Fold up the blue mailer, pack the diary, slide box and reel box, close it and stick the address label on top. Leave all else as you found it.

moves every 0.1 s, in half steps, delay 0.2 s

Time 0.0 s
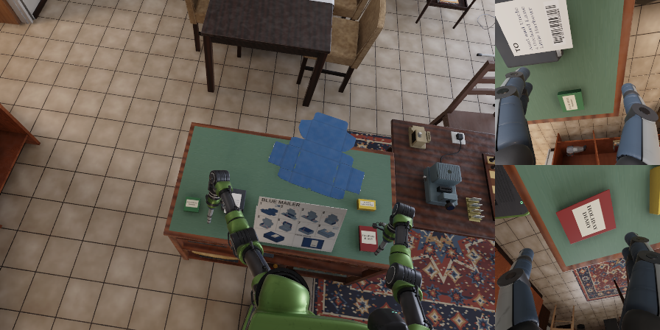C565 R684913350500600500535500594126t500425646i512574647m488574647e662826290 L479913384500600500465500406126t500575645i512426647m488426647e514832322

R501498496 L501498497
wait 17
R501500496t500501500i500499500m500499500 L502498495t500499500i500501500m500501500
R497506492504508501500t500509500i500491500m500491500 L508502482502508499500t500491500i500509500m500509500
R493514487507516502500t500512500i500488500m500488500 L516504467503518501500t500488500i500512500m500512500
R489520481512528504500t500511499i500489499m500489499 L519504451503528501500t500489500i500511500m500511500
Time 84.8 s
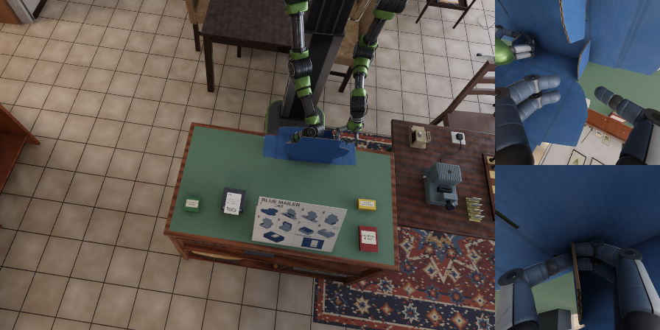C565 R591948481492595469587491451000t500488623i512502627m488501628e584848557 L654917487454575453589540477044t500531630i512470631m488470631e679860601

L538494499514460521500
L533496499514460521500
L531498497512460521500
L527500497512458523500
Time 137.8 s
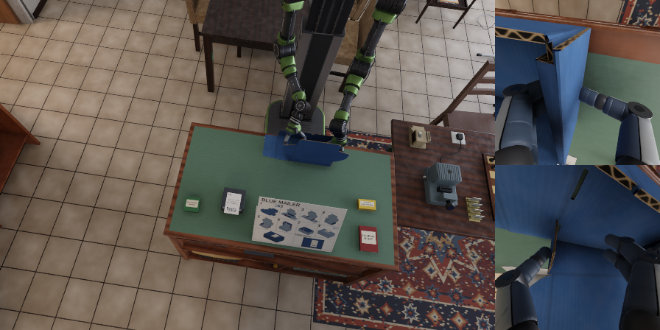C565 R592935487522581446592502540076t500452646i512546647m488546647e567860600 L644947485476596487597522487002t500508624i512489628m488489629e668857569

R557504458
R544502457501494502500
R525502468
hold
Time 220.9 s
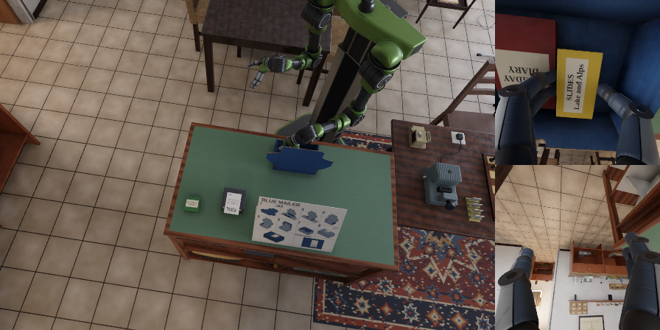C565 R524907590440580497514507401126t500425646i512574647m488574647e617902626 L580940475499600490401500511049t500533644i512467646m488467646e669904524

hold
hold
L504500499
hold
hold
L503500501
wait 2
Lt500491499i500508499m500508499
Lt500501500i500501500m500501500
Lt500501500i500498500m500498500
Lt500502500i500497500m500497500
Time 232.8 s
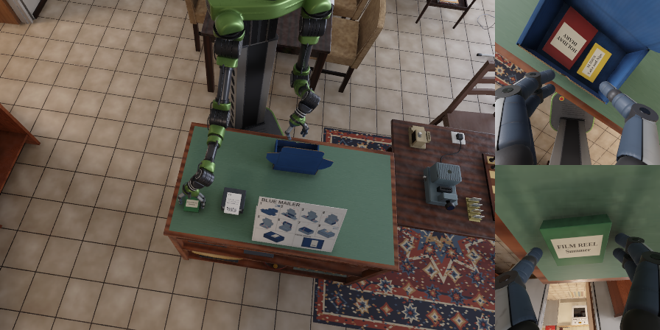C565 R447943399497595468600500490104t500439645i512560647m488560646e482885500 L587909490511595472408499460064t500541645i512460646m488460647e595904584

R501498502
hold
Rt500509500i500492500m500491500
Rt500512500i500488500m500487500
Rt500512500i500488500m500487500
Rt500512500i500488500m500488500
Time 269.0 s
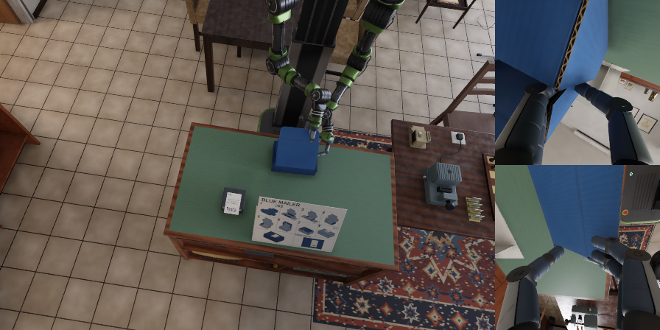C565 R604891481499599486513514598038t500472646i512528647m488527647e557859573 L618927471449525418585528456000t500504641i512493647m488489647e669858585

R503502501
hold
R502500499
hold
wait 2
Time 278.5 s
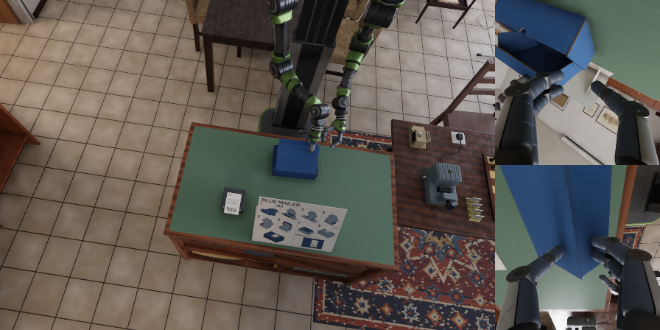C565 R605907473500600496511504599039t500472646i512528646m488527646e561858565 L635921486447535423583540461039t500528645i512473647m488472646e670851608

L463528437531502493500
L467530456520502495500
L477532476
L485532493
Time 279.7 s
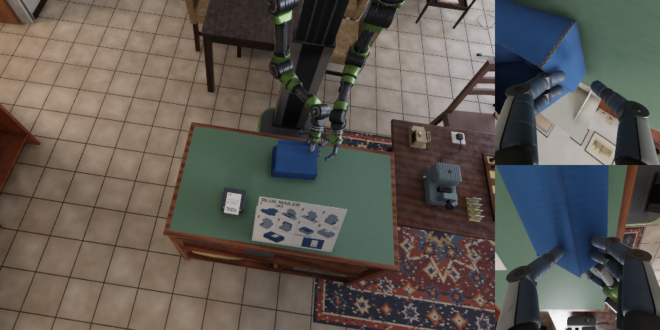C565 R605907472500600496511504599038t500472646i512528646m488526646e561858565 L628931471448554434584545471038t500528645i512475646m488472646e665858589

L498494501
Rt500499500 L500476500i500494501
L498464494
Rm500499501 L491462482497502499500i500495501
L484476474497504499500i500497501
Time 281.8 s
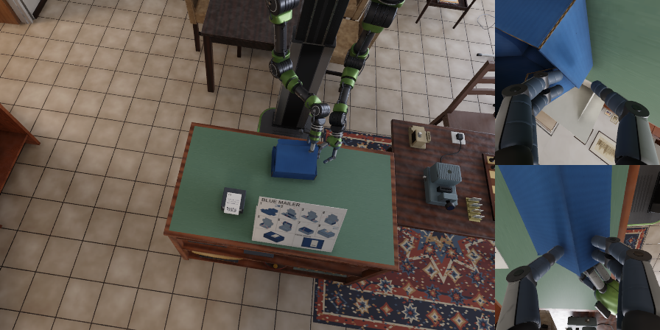C565 R605907473500600493511507599039t500472646i512528646m488528647e560858567 L626928466445552434583545467040t500528645i512471646m488472646e664859585

R495506504484500502500 Li500506501
R496504501485500501500m500498500
R495506504485500501500
R496504501484500502500m500498500 Li500506500
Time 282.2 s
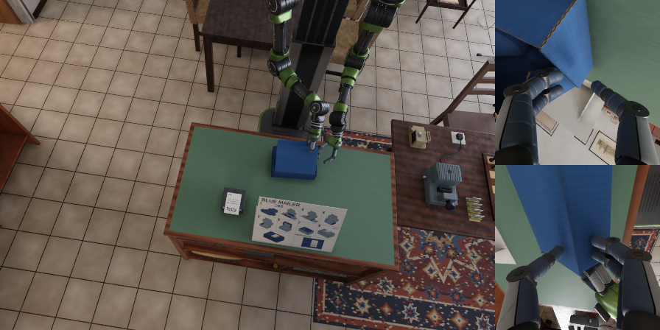C565 R605907474499598483511518598039t500472646i512528646m488528647e558859571 L626928466445552434583545467039t500528645i512472647m488472646e664859585

R496506501484498502500
R496506501484498502500 Li500507500
R496506501484500502500
R494506502484500502500m500498500
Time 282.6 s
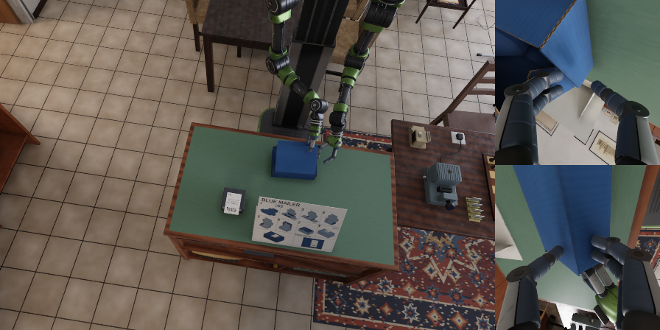C565 R605907474498597475510525596039t500472646i512528646m488528647e556860574 L626928466445552434583545467039t500528645i512472647m488472646e664859585

R494506502484500502500
R496506501485498501500
R496506501485500501500
R496508501485500501500m500499500
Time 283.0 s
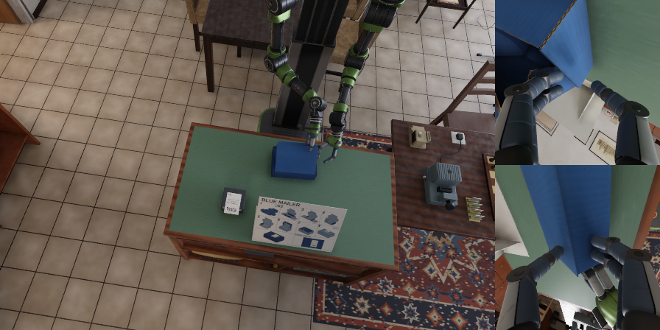C565 R604908475498594465510535593038t500472646i512528646m488527647e553860578 L626928466445552434583545467039t500528645i512472647m488472646e664859585

R496508499485500501500 Li500507499
R494510496
R495510493496500501500m500501500
R496510489504500501500
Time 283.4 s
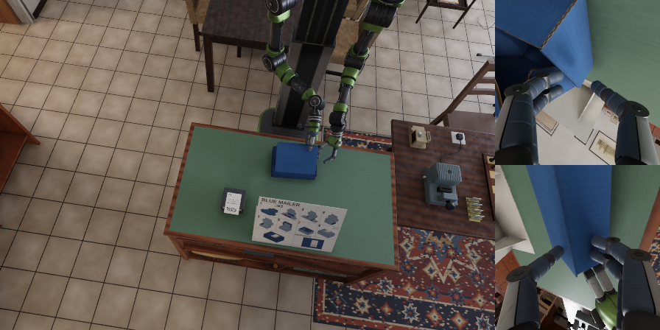C565 R604908475498591458509542590038t500472646i512528646m488526646e552860580 L626928466445552434583545467039t500528645i512472647m488472646e664859585

R497508486511500500500
R497508486515500499500
R497508486515500499500m500500501
R497508484515500499500 Li500508499
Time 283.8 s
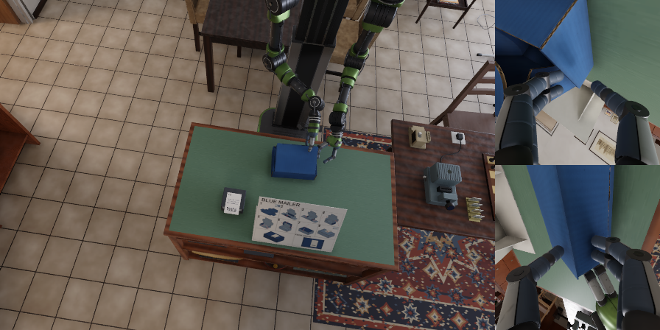C565 R604910474498592460509540591039t500472646i512528646m488528646e553860578 L625928466445552434583545467039t500528645i512472646m488472646e664859585

R497508484515500501500
R497508484515500501500
R497508484515500499500 Li500508500
R497510484515502499500i500498500m500497500
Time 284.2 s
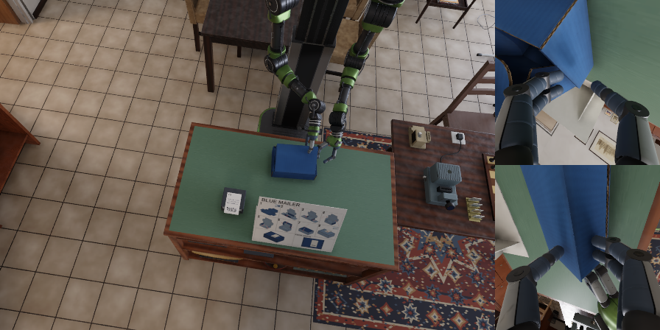C565 R604910472498595468509532594040t500472646i512528646m488529647e555860576 L625928466445552434583545467039t500528645i512472646m488472646e664859585

R497512484515502499500
R497514484515500499500m500496500
R496520489511500500500i500497501
R498526494504500501500m500495500
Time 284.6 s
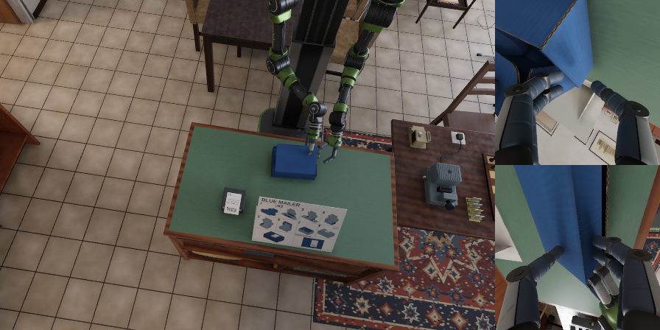C565 R604912471498597476509524597040t500472646i512529646m488530647e557859572 L625928466445552434583545467039t500528645i512472647m488472646e664859585

R497530503496500501500
R499528509489500500500m500494500 Li500508499
R498528511487500500500i500495499m500493499
R498526511487500500500m500493499
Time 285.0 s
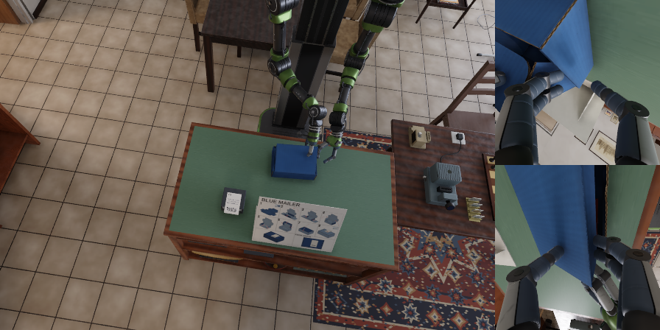C565 R604915471498598480509520598041t500472646i512530648m488530647e558859570 L625928466445552434583545467039t500528645i512472647m488472646e664859585

R498518507m500493498
R498514505496500499500t500501500i500495499m500492498
R498508501t500502500
Rt500503500i500495499
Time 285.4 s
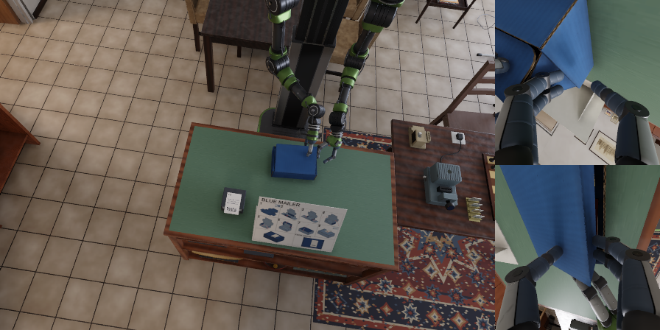C565 R604918473498596473509527596042t500470646i512529647m488529647e556860574 L625928466445552434583545467039t500528645i512472647m488472646e664859585

Rt500504499
Rt500505499i500496498
R497506499t500497500i500504499m500501499
R498508501504500501500t500489500i500513499m500509499
R498510505508500499500t500487500i500514499m500511499
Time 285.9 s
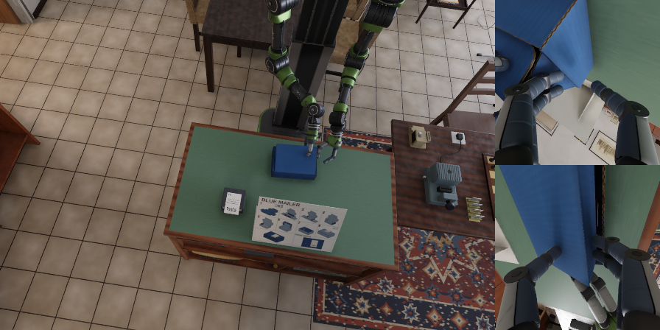C565 R604918473498596472509528596042t500469645i512528647m488528647e556860574 L625928466445552434583545467039t500528645i512472647m488472646e664859585

R498510505511500500500t500488499i500513499m500510499
R498506507510502499500t500492499i500505500m500506500
R501504508510502499500t500496500i500501501
R501504510510500499500 Li500509498
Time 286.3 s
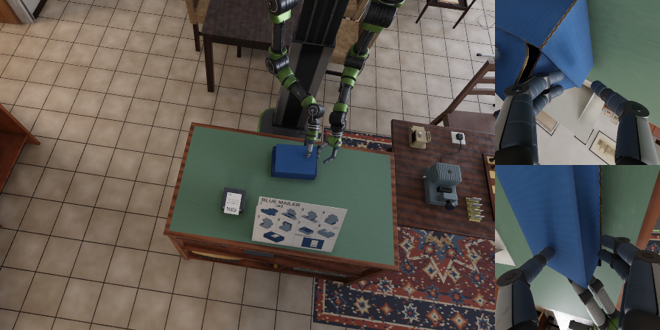C565 R604919474498597476509524597069t500455645i512543646m488540646e556860574 L625928466445552434583545467039t500528645i512472647m488472646e664859585

R500504511511500500500t500501501
R500506511511500500500t500504500i500499500
R500508511513500500500t500506500 Li500509499
R500510513513500500500t500509500
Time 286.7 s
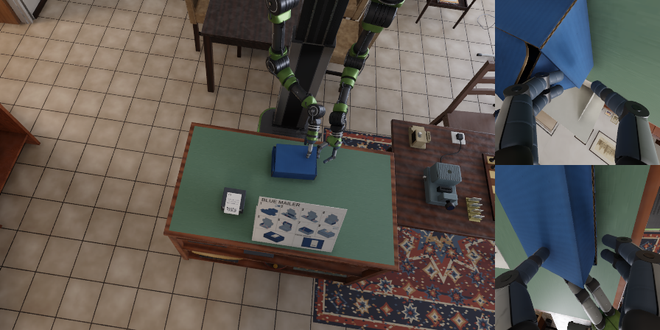C565 R604919476498598481510519598076t500449645i512542647m488542646e557859573 L625928466445552434583545467039t500528645i512472646m488472646e664859585

R500512513512500498500t500510501
R498512513510500499500t500512501
R498516513508500499500t500513501 Li500510499m500500501
R498516513t500515500
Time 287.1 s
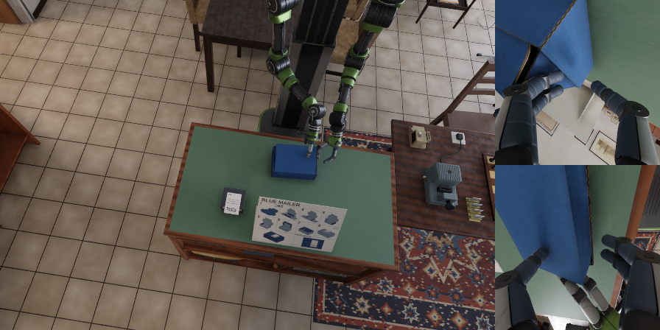C565 R604920477499599486510514598075t500449645i512542646m488542646e557859572 L625928466445552434583545467039t500528645i512472646m488472646e664859585

R496520514t500516500
R497520516t500517500
R497524516t500517500 Li500511499
R497526516t500518499
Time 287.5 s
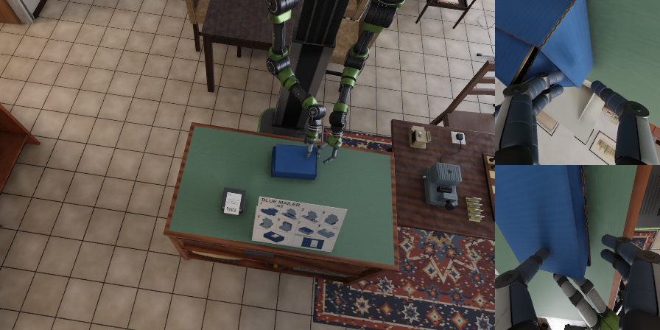C565 R605921478499599487510513599074t500451645i512542646m488542646e557859572 L626928466445551434582546466039t500528645i512472647m488472647e664859585

R497528516t500519499
R498528518t500521499
R496530518t500522499
R495530517t500521499 Li500511497
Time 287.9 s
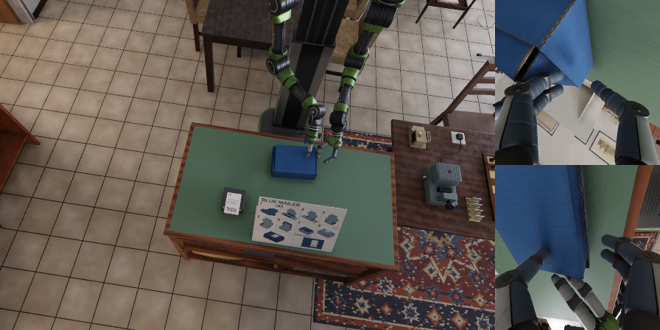C565 R605923479499599486510514599073t500452645i512542646m488542646e557859573 L626928466444551434582546466039t500528645i512472648m488472647e664859585

R498518505t500508499
R499516503t500501500
R499516503t500497500
R499516503t500494501
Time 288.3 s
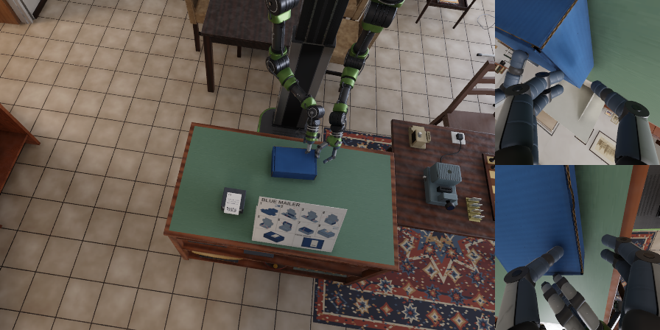C565 R604927481499599489510511599053t500472644i512542646m488542646e557860573 L625928466445552434583545466039t500528645i512473646m488472647e664859585

Rt500492501
Rt500490501
Rt500488502
Rt500487502
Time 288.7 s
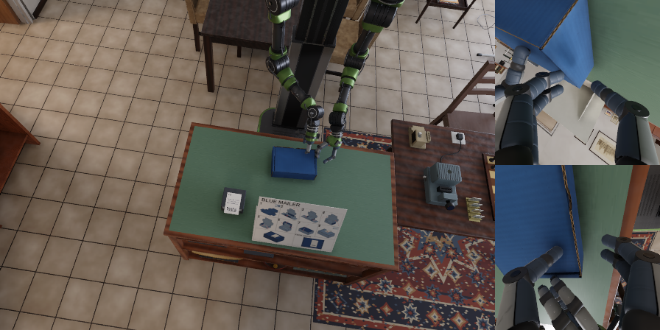C565 R604928482499599489510512599055t500469644i512542646m488542646e556859574 L625928466445552434583545467039t500528645i512473646m488472647e664859585

Rt500486502
Rt500487501
R499508496t500498501i500497500m500497500 L501516502t500498500i500507499m500503499
R497496499t500511500i500489500m500489500 L501506502501500496500i500503500
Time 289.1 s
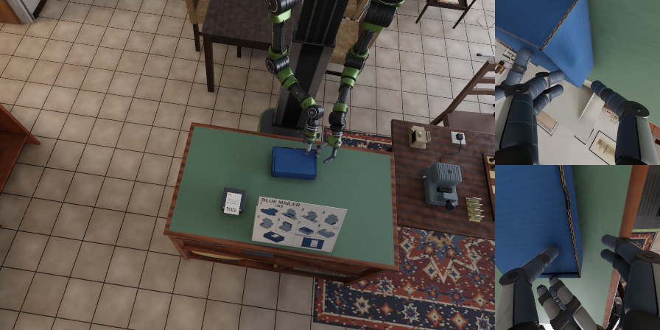C565 R605928482499599488510512599063t500462645i512542646m488542646e556860574 L625928466445552434583545467039t500528645i512473646m488472647e664859584

R498480501500500500500i500488500m500488500 L499490503t500495499i500505499m500505499
R499454503500502500500t500512500i500488500m500488500 L498468501499500498500
R501428502t500511500i500488500m500489500 L498442501i500504499
R498420505501506497500t500504499i500498500m500498500 L501428504498498501500t500496499i500504499m500504499
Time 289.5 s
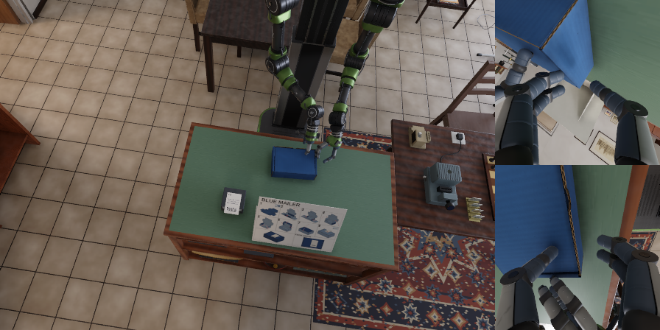C565 R604927482499599488510512599051t500466646i512534647m488533646e556860574 L625928466446552434583545467035t500526645i512473646m488475646e664859585

R494428506502510495500t500502500i500499500m500499500 L506426506498496501500t500501501i500500501m500500501
R485446505503520490500t500502500i500499500m500499500 L522442509497490503500t500499500m500501500
R475464502505530485500t500506499i500494499m500495499 L540462511496484506500t500502501i500499501m500499501
R469476503506538481500t500503500i500496500m500496500 L559480515494474508500
